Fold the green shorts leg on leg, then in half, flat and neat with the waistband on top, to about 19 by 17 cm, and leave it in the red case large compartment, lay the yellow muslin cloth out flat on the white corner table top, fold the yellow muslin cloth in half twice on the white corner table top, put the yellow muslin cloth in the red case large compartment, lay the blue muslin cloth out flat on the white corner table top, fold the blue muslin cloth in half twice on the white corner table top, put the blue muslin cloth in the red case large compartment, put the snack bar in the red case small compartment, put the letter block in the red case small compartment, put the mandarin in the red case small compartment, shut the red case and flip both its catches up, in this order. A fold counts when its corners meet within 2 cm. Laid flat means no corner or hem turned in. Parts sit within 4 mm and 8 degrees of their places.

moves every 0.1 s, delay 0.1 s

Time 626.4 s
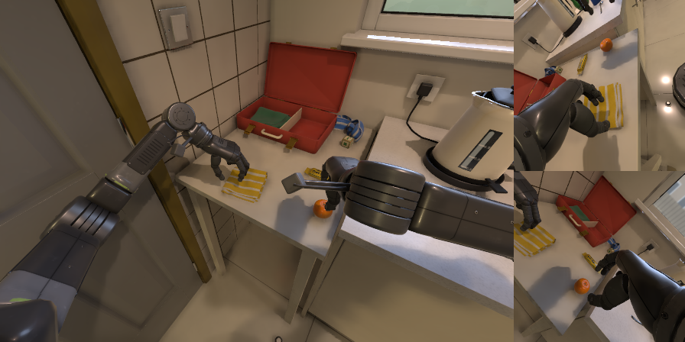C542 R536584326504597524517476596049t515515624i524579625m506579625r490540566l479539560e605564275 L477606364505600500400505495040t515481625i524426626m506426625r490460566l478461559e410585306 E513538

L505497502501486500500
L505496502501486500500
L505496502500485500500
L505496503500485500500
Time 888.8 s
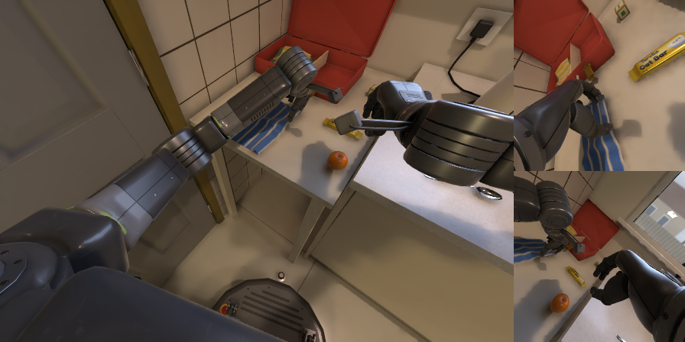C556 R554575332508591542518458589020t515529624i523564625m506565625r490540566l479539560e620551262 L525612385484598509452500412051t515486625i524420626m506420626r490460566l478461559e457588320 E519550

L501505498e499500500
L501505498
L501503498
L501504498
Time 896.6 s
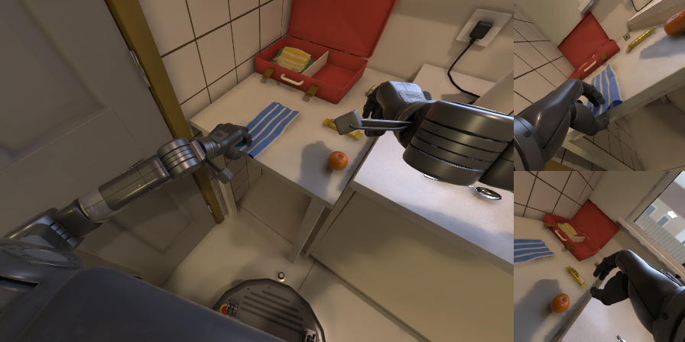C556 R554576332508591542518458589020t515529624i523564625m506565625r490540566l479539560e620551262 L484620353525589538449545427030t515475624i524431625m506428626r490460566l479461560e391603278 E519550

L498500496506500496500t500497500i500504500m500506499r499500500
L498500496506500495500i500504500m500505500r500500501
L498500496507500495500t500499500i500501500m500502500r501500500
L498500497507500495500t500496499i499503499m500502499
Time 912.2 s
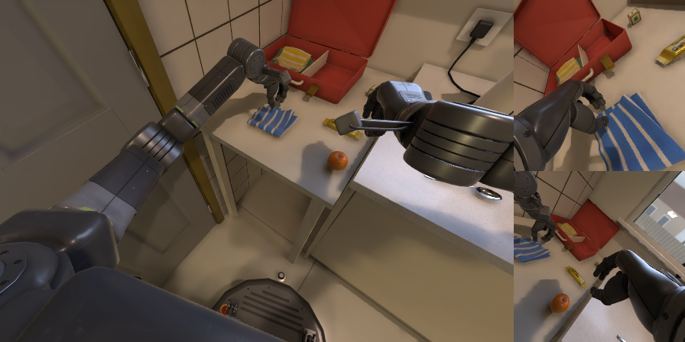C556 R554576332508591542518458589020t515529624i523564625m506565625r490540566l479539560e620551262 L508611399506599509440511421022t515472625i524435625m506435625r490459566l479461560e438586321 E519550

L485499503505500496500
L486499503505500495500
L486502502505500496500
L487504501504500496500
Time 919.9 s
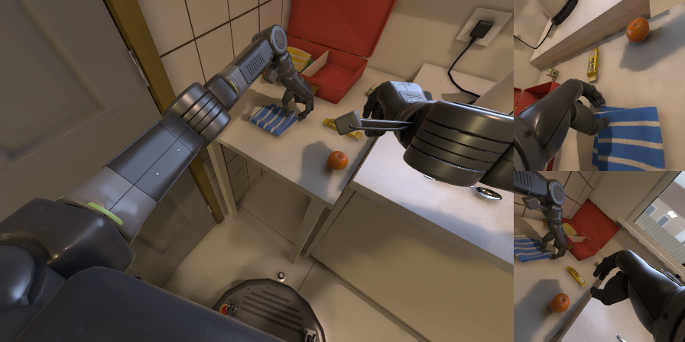C556 R554576332508591542518458589020t515529624i523564625m506565625r490540566l479539560e620551262 L525615386493600501401493515026t515474624i524432625m506432625r490459566l479461560e467568325 E519550

L500499498500500499500t500493499i499503500m500503499r500500498l500500498
L502499498t499497500i500504500m500504500r500501500l500499500
L502499497t500498500i500502500m500502500r499500500
L501499497500500499500t500501500i500502500r500500501l500500501
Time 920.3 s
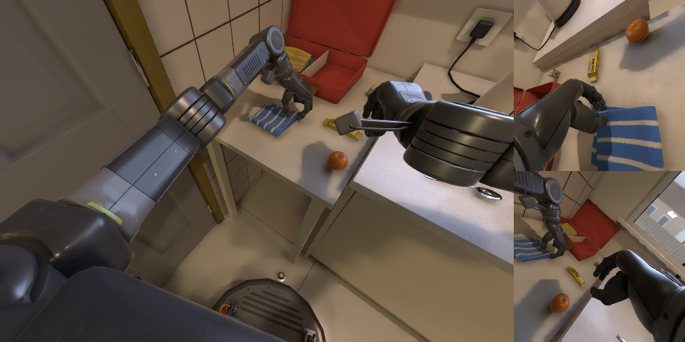C556 R554576332508591542518458589020t515529624i523564625m506565625r490540566l479539560e620551262 L525615386495600501401495515017t515469624i524436625m506437625r490460565l479461559e467568325 E519550

L501499497t500497500i500505500m500505500
L501499497m500505500
L502499497t500496500i500505500m500505500
L502499497t500496500i500505500m500505500
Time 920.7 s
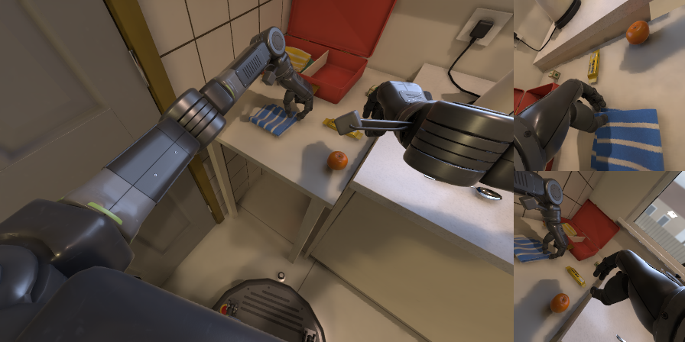C556 R554576332508591542518458589020t515529624i523564625m506565625r490540566l479539560e620551262 L526615385496600501401495515010t515467624i524441625m506441625r490460566l479461560e466569325 E519550

L502499497i500505500m500505500
L501499497500500499500t500496500i500506500m500505500
L501499498t500496500i500506500m500505500
L500499498t500496500i500506499m500505500
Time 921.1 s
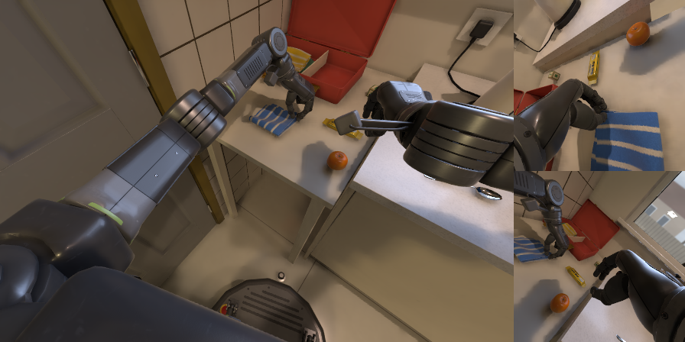C556 R554576332508591542518458589020t515529624i523564625m506565625r490540566l479539560e620551262 L527616385496600501401496515000t515462624i524447626m506447625r490460566l479461560e466570325 E519550

Lt500496500i500505498m500505499
L500499498t500496500m500504500
Lt500494500
Lt500493500
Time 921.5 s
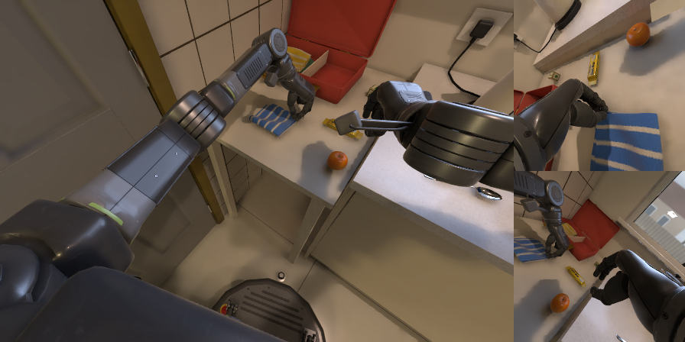C556 R554576332508591542518458589020t515529624i523564625m506565625r490540566l479539560e620551262 L527616384496600501401496515000t515460625i525451625m506451626r490460566l479461560e467570325 E519550

Li499501500m500502499
Lt500492497i498503499m500505497l500500499
Lt501487495i498506498m499507496r500500497l500500497
Lt501484494i498508497m499508495l501500497
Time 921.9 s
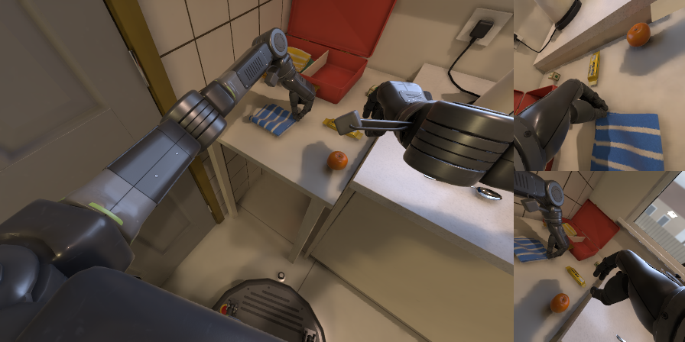C556 R554576332508591542518458589020t515529624i523564625m506565625r490540566l479539560e620551262 L527615384496600501401496515000t515458626i524450625m507451626r490460566l479461559e467570325 E519550

Lt501485495r500500497
Lm499507496r500500497l501499498
Ll501500498
L500499498r500500497l500500498
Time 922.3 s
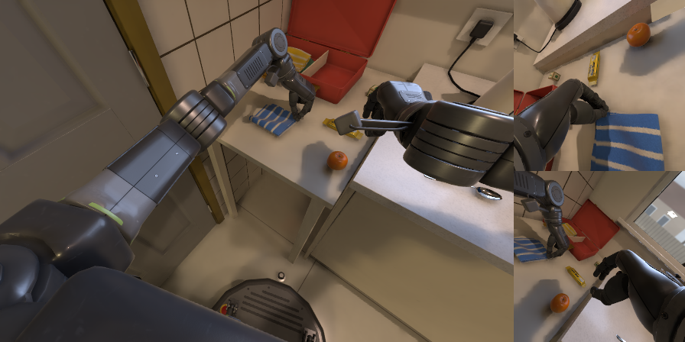C556 R554576332508591542518458589020t515529624i523564625m506565625r490540566l479539560e620551262 L527615384496600501401496515000t516457625i525451625m508452626r491460562l479460556e467570325 E519550

L502499497r500500497l500500498
L503499497l500500498
L504498497r499499498l500499498
L503498497
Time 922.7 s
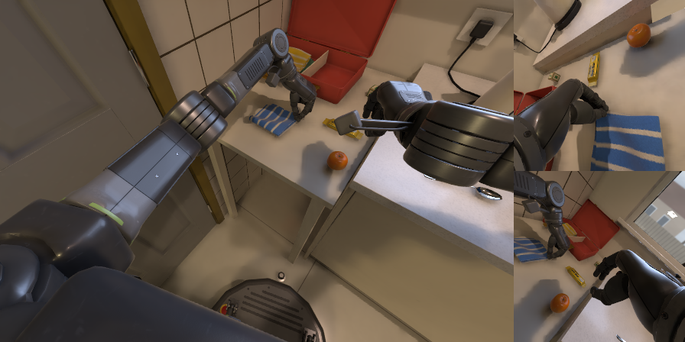C556 R554576332508591542518458589020t515529624i523564625m506565625r490540566l479539560e620551262 L528616384496600501401496515000t516457625i525451625m507452626r491460559l479460553e467570325 E519550

L503498497r500499498l500499499
L502499497r500499499l500499499
L502499498r500499499l500499499
Lt499500499i498498500m499498499r500499501l500500501
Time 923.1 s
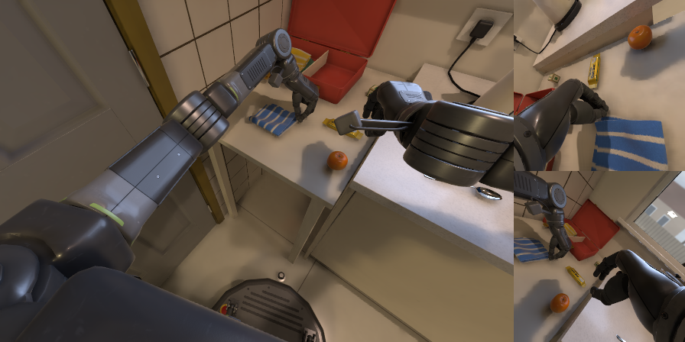C556 R554576332508591542518458589020t515529624i523564625m506565625r490540566l479539560e620551262 L530615383496600501401496515000t516457625i525451625m507452626r490459557l478459552e468570325 E519550

L499498499r500500504l501501504
Lt499499499r500501506l501502505
Lt500495498i499502499m499501499r500501505l500501504
Lt500494498i500503499m500502499r500500502
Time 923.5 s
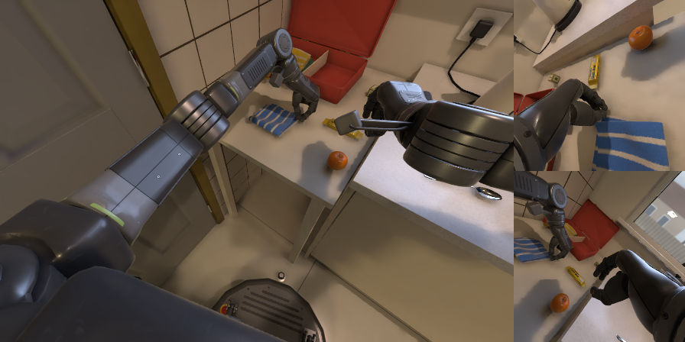C556 R554576332508591542518458589020t515529624i523564625m506565625r490540566l479539560e620551262 L530615383496600501401496515000t516458625i524449625m506450625r490459562l479460556e468570325 E519550

Lr500500499l500500499
hold
L500496499t500500499i499499500m500498500r499500500l501500500
L501493499t499508500i500492501m500490501r500500502l500500502
L502490499t499514500i500487500m501486500r500499503l500500503
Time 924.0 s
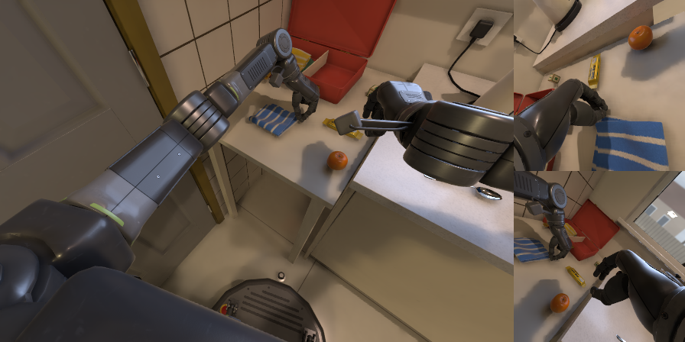C556 R554576332508591542518458589020t515529624i523564625m506565625r490540566l479539560e620551262 L530615383496600501401496515000t516458624i524448625m507449625r490459562l479460556e468569325 E519550

L501490499500499500500i500488500m500488500r500500502l500500502
L500491500500495501500t500508500r500500502
L499493501500490502500l500500501
L499494502500486503500r500501501
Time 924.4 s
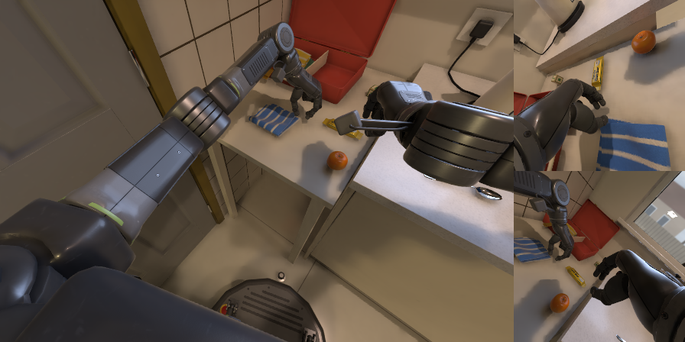C556 R554576332508591542518458589020t515529624i523564625m506565625r490540566l479539560e620551262 L531611384495600500401495510021t515471624i524435626m507435625r490459565l478460559e467569325 E519550

L498495503500485503500
L497496504500485503500
L496497504500486503500
L496496504500485503500e494498502
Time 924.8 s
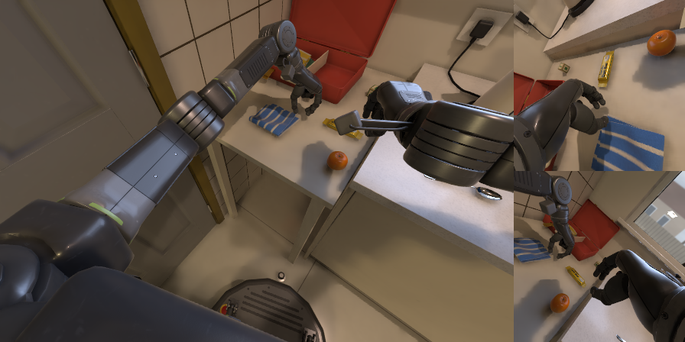C556 R554576332508591542518458589020t515529624i523564625m506565625r490540566l479539560e620551262 L530610385491600499401491490022t515472624i524435626m507435625r490460566l478460559e465571325 E519550

L497497503500485503500e494498502
L496497503500486503500
L496499503499486503500
L496499503499485502500
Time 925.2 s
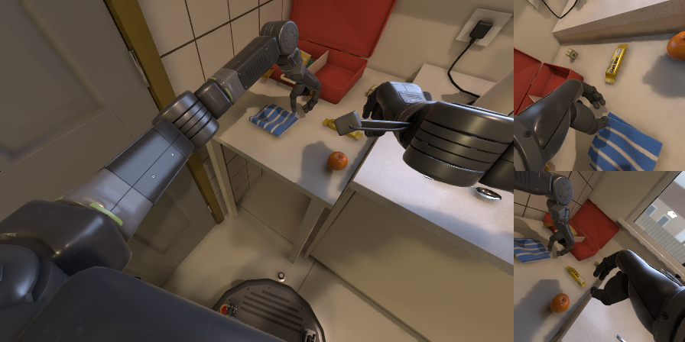C556 R554576332508591542518458589020t515529624i523564625m506565625r490540566l479539560e620551262 L529610387487599496406486470022t515472624i524435626m507435625r490460566l478460559e462570326 E519550

L497500503499485502500
L496502503499486503500
L496502504499486503500
L495502503499486502500
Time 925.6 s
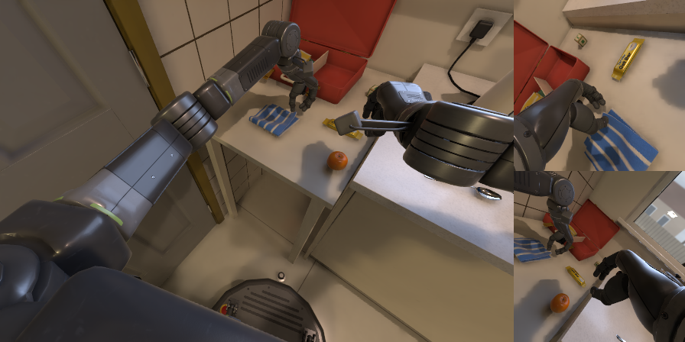C556 R554576332508591542518458589020t515529624i523564625m506565625r490540566l479539560e620551262 L527610389485598491414482451022t515472624i524435626m507435625r490460566l478460559e462570326 E519550

L496503502499485502500
L496505502498485502500
L498505501498486502500
L499506500499490502500
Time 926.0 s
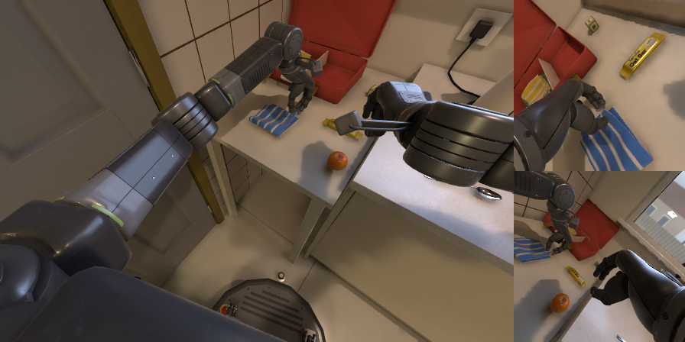C556 R554576332508591542518458589020t515529624i523564625m506565625r490540566l479539560e620551262 L526612390485598485427479435022t515472624i524435626m507435625r490460566l478460559e463571326 E519550

L499506499
L499507499
L498506500500499500500
hold
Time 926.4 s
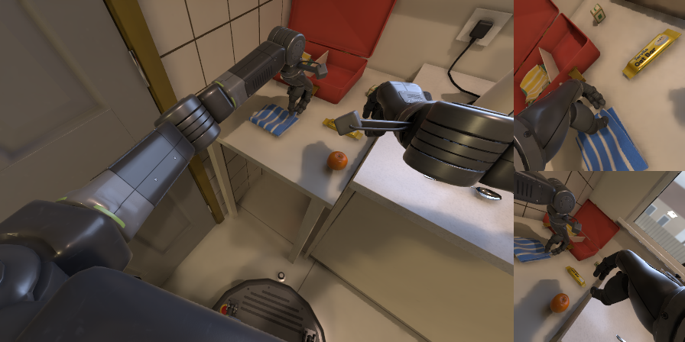C556 R554576332508591542518458589020t515529624i523564625m506565625r490540566l479539560e620551262 L526615390484597484432477431022t515472624i524435626m507435625r490460566l478460559e463572325 E519550

hold
L500499499
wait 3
Lt500499500i500501500m500501500
L498498499500501500500t500497500i500503500m500502500
Lt500496499i500502499
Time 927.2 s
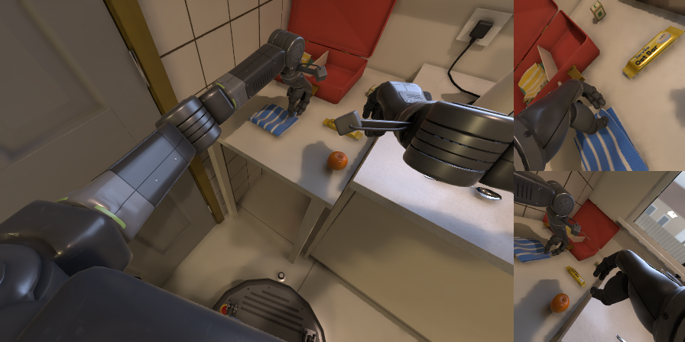C556 R554576332508591542518458589020t515529624i523564625m506565625r490540566l479539560e620551262 L526616390484597484432477430021t515472624i524435626m507435625r490460566l478460559e463572325 E519550

L498498499500500501500t501492498i499504499m500503499r500499498l501500498
L498499499498500502500t500497500i500503500m500503500r500500501l501501500
L498499498497500503500t500499500i500501500m500501500r500500501
L498499498497500504500t499503501m500501500l500500501
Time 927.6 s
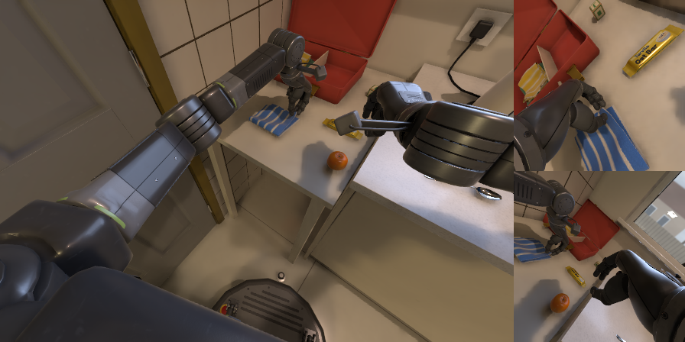C556 R554576332508591542518458589020t515529624i523564625m506565625r490540566l479539560e620551262 L525616390482597482432475431012t515466623i524439625m507438625r490460566l479461559e465571325 E519550

L499499498497500504500t500498500i500504500m500504500
L499499498496500504500t500498501i500503501
L498498497497500503500t500497500i500504500m500504500
L498497497t500497500i500505500m500504500
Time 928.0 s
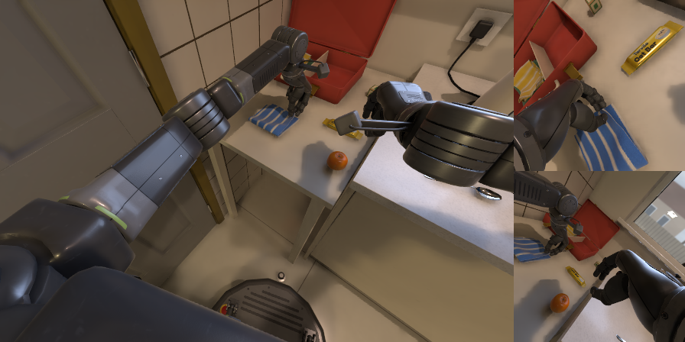C556 R554576332508591542518458589020t515529624i523564625m506565625r490540566l479539560e620551262 L525616389477595477434468433008t515465624i524442626m507442625r490460566l479461559e470567325 E519550

L497498497t500496500i500506500m500504500
L497497497i500505500m500504500
L497497497501500499500t500496500i500506499m500505500
L498497498t500496500i500506499m500505500
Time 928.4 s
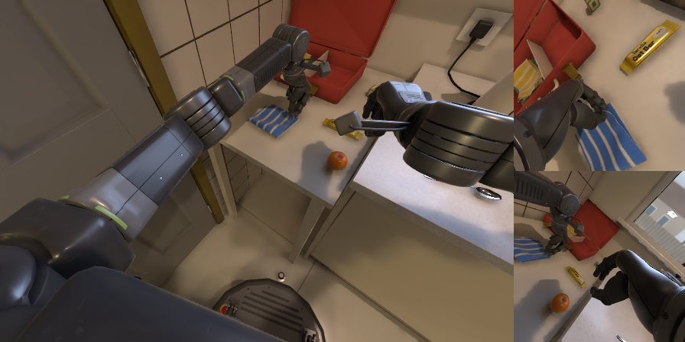C556 R554576332508591542518458589020t515529624i523564625m506565625r490540566l479539560e620551262 L524615388477594477434467433000t515461624i524448626m507447625r490460566l479461559e468568325 E519550

L498498499t500495500m500505500
Lt500494500m500504500
Lt500492499
hold
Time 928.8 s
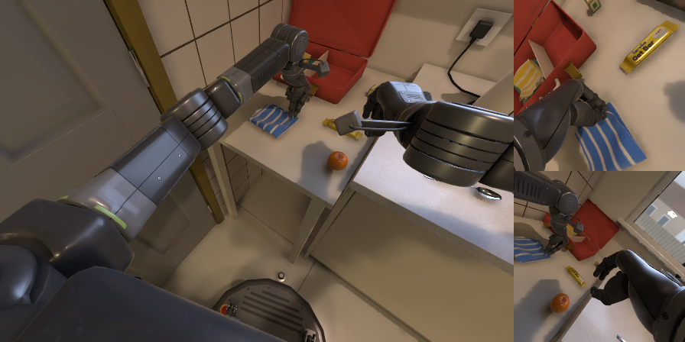C556 R554576332508591542518458589020t515529624i523564625m506565625r490540566l479539560e620551262 L524615388477595477434468432000t515460626i525450626m507452626r490460566l479461559e467568325 E519550

Lt501490497i497507498m499504498r500500499l500500499
Lt502485494i496509496m499507496r500500497l500500497
Lt502482493i496510496m498508496l501500497
Lr500500497
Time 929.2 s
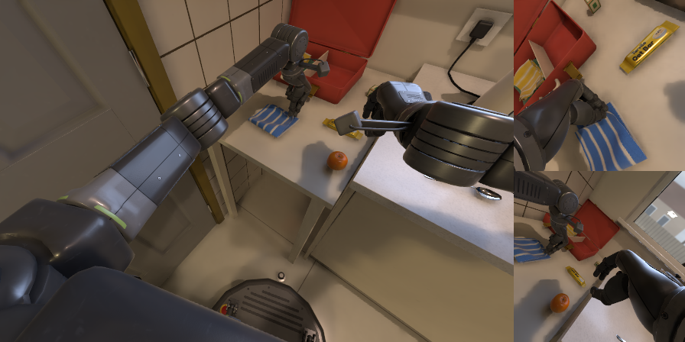C556 R554576332508591542518458589020t515529624i523564625m506565625r490540566l479539560e620551262 L524615388477595477434468432000t514460626i524451625m507454625r490460564l479461557e467568325 E519550

Lr500500497l501499498
Lr500500497l500500498
Lm501505497r500500497l500500498
Lr500500497l500500498
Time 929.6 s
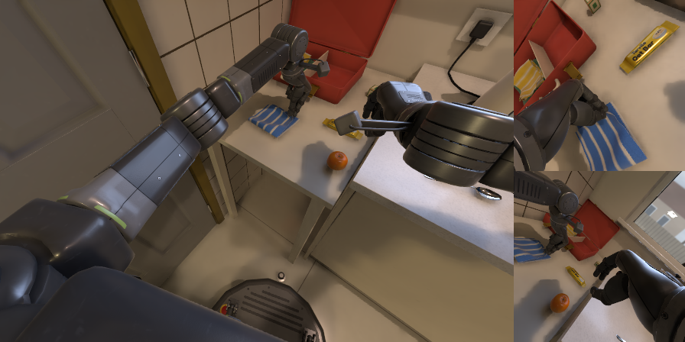C556 R554576332508591542518458589020t515529624i523564625m506565625r490540566l479539560e620551262 L524615388477595477434468432000t514460625i524452625m504455624r490460561l479460555e467568325 E519550

Ll500499498
Lr500499498l500499498
hold
Lr500499498l500499499
Lr499499499l500499499
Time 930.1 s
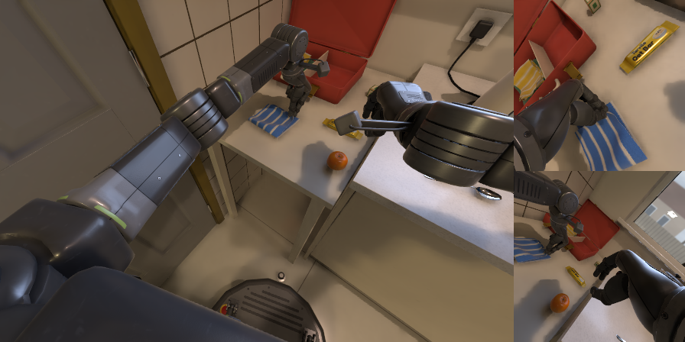C556 R554576332508591542518458589020t515529624i523564625m506565625r490540566l479539560e620551262 L524615388477595477434468432000t515460625i524452625m507455625r490459557l478459552e467568325 E519550

L500499498500501500500
L502499497500503499500r500498499
L503498496500504499500
L503498496501505499500
L504499495501505499500
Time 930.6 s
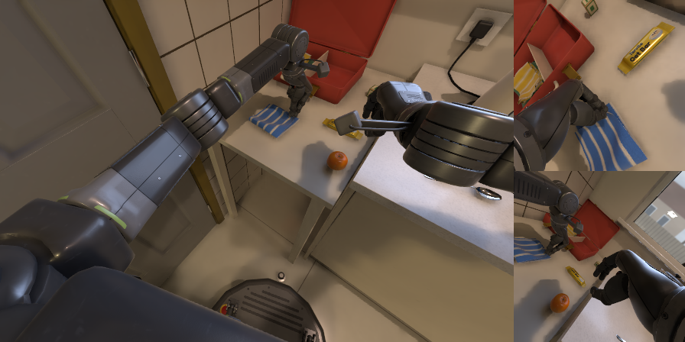C556 R554576332508591542518458589020t515529624i523564625m506565625r490540566l479539560e620551262 L525615388477595478431468435000t515460625i524452625m507455625r490457556l478458551e468569325 E519550

L504499496500505499500
L504499496500505499500
L503498496501505499500
L503499495501505499500
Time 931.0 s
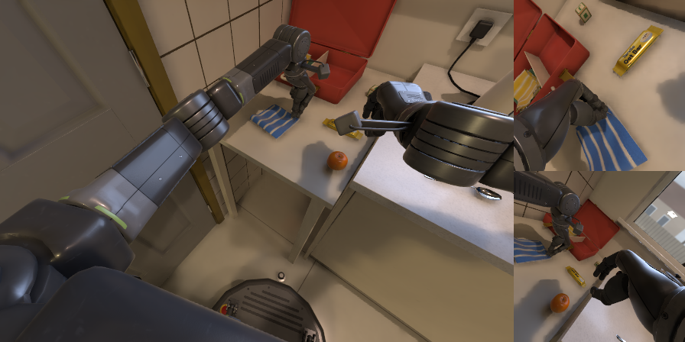C556 R554576332508591542518458589020t515529624i523564625m506565625r490540566l479539560e620551262 L527615386477595481426470440000t515460625i524452625m507455625r490457556l478458551e468569325 E519550

L502499496500504499500
L502499497500503500500
L501499498500502500500
hold
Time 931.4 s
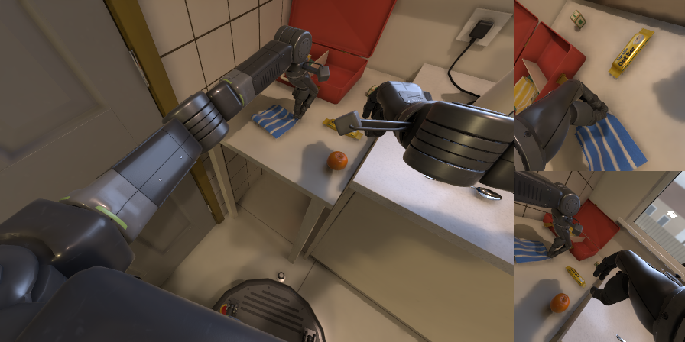C556 R554576332508591542518458589020t515529624i523564625m506565625r490540566l479539560e620551262 L528615386476596483423471444000t515460625i524452625m507455625r490457556l478458551e468569325 E519550

hold
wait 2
L498499499500499500500
L496499500500498500500
L495500500501497500500
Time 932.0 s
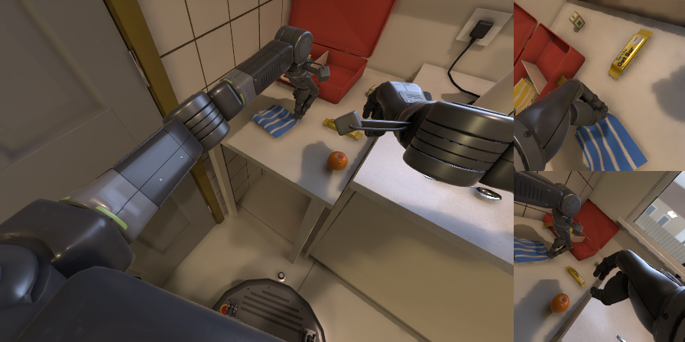C556 R554576332508591542518458589020t515529624i523564625m506565625r490540566l479539560e620551262 L528615386476596482423470444000t515460625i524452625m507455625r490457556l478458551e468570325 E519550

L495500501501496500500
L495500500500496500500
L496499500
L497499500500498500500
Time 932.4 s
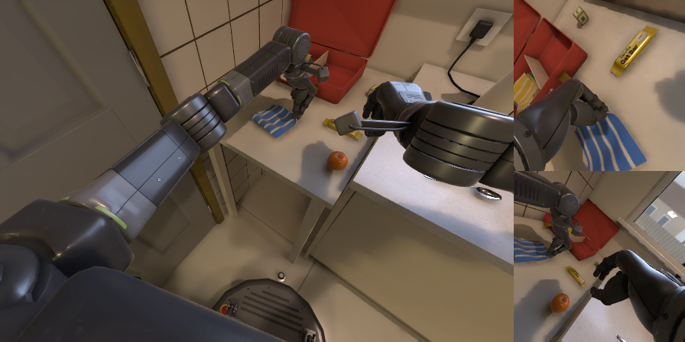C556 R554576332508591542518458589020t515529624i523564625m506565625r490540566l479539560e620551262 L526615386477596481426471440000t515460625i524452625m507455625r490457556l478458551e466571325 E519550

hold
hold
hold
L499499499501501499500t502484494i498506498m499503498r499500501
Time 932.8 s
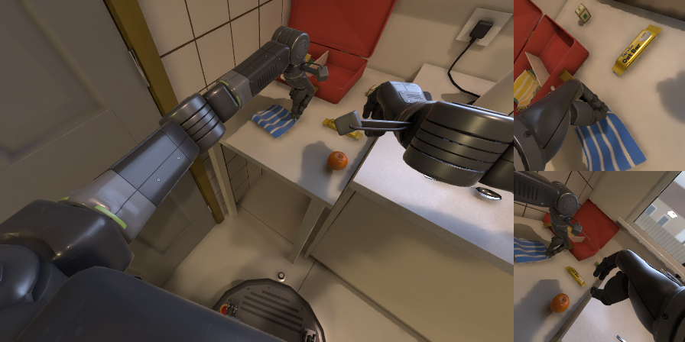C556 R554576332508591542518458589020t515529624i523564625m506565625r490540566l479539560e620551262 L526615386477596481427471439000t515460625i524452625m507455625r490457556l478458551e466571325 E519550

L498500499501501497500t501495497i500495501m500495499r500502503l501502502
L499500499502500496500t500507499i501488501m501486501r500501505l500501504
L500500499503500496500t500512500i499486500m501485501r500501505l500502505
L501499500504500496500t499513500i499488499m501487501
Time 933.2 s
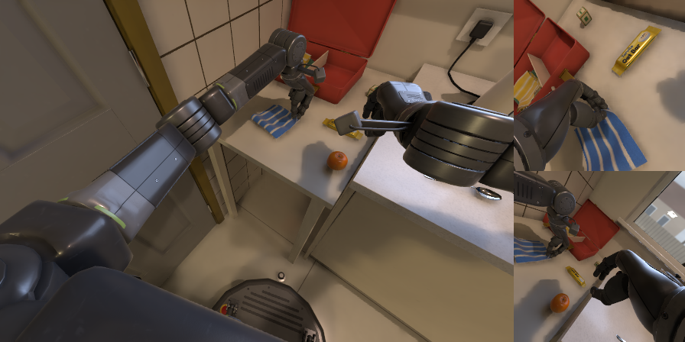C556 R554576332508591542518458589020t515529624i523564625m506565625r490540566l479539560e620551262 L526616386481597484425476438008t515465624i524441626m507443625r490459561l478460555e463573325 E519550

L501499501504500495500t500506500i499494499m499493500r500500502l500500502
L502499501505500494500r500500502l501500502
L501500501505500494500r500500502
L501499502505500493500r500500502l500500502e487507500
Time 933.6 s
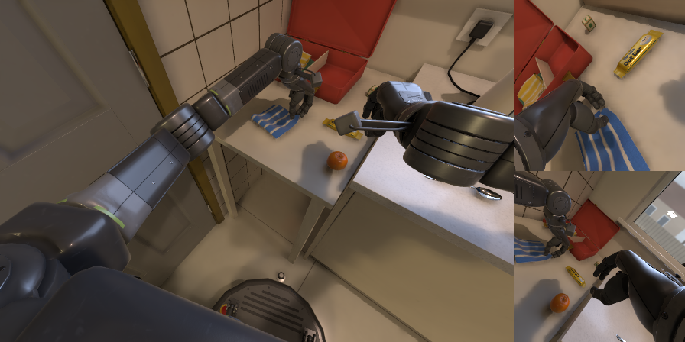C556 R554576332508591542518458589020t515529624i523564625m506565625r490540566l479539560e620551262 L527616387488599491424485437020t515471624i524435625m506436625r490459564l479461558e458577325 E519550

L501499503505500492500l500500502
L501498504506500492500r500501501
L501498504506500492500r500501501
L500498503506500493500r500501501
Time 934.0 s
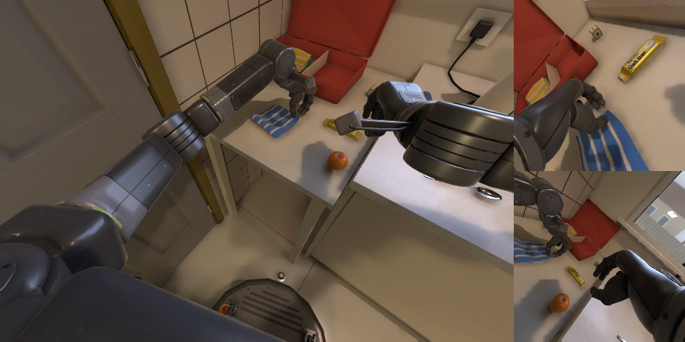C556 R554576332508591542518458589020t515529624i523564625m506565625r490540566l479539560e620551262 L528616389499600499423498437020t515471624i524435625m506436625r490459565l478461560e453581324 E519550

L500497502505500494500
L500496501504500495500
L500493500503500495500
L499489499503500496500
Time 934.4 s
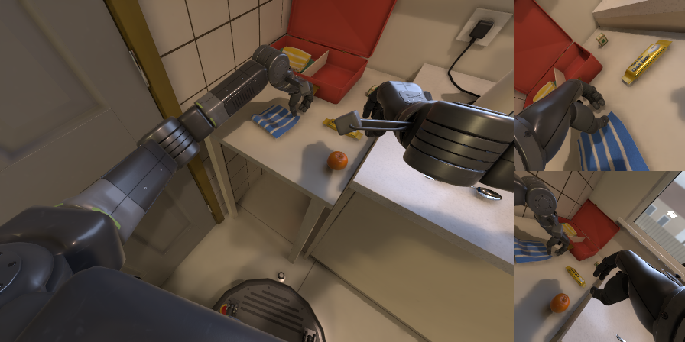C556 R554576332508591542518458589020t515529624i523564625m506565625r490540566l479539560e620551262 L529614391507600505423508437020t515471624i524435625m506436625r490460566l478461560e450583323 E519550

L497484498
L495480495502500498500
L493479494503500497500
L494486495
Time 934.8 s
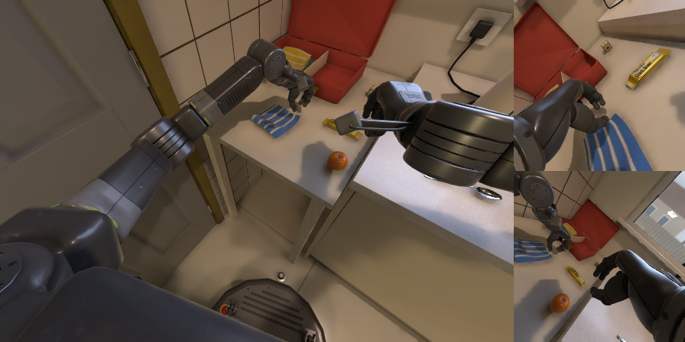C556 R554576332508591542518458589020t515529624i523564625m506565625r490540566l479539560e620551262 L527607389511599509423514437020t515471624i524435625m506436625r490460566l478461560e445583323 E519550

hold
L500498499
hold
hold
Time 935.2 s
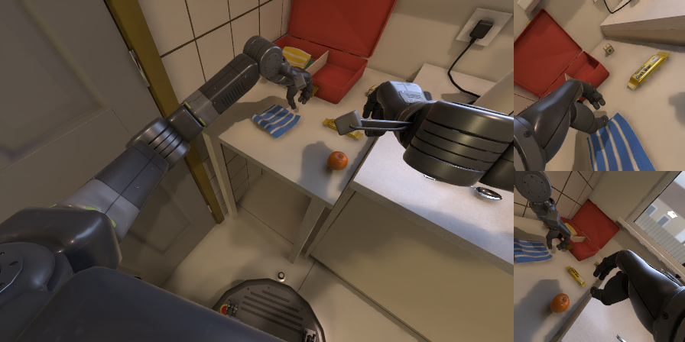C556 R554576332508591542518458589020t515529624i523564625m506565625r490540566l479539560e620551262 L527606389511599509423514437020t515471624i524435625m506436625r490460566l478461560e445583323 E519550

hold
L499498499500500499500
L500498499
L500499500
hold
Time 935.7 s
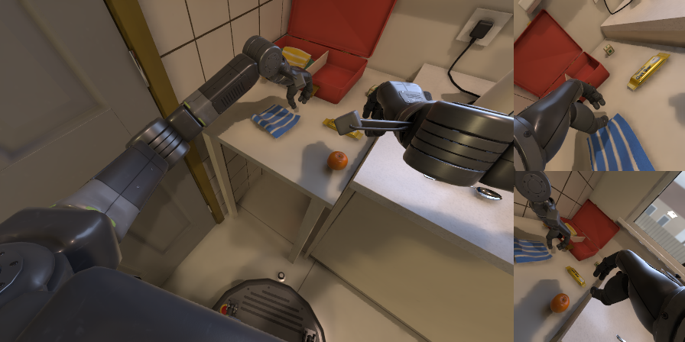C556 R554576332508591542518458589020t515529624i523564625m506565625r490540566l479539560e620551262 L527606389512599509424515437020t515471624i524435625m506436625r490460566l478461560e445583323 E519550

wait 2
L499499501500499500500
L497499504501498500500
L495499507501498499500
L494500509501497499500
